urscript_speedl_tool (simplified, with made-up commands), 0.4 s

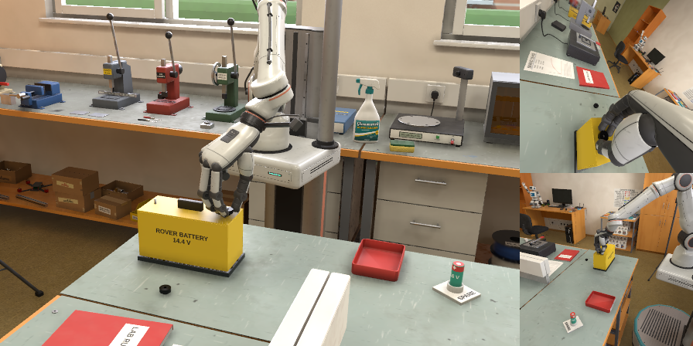R -62 529 1266, 0 100 1, -82 1 -58, 16, tips 22 48 176, 33 85 177, 9 86 178, -14 60 80, -31 60 72. Base. Camera 686, 1 33 94, 100 -2 0

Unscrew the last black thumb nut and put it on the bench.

speedl(in_tool([-0.001, 0.000, 0.000, -0.01, 0.02, -0.26]), a=5)
rq_move(250)
set_thumb([0.000, -0.042, 0.012])
set_index([0.003, 0.015, 0.005])
set_middle([0.001, 0.019, 0.009])
set_ring([0.000, 0.000, 0.000])
set_little([0.000, 0.000, 0.000])
set_base([0.000, 0.000, 0.000])
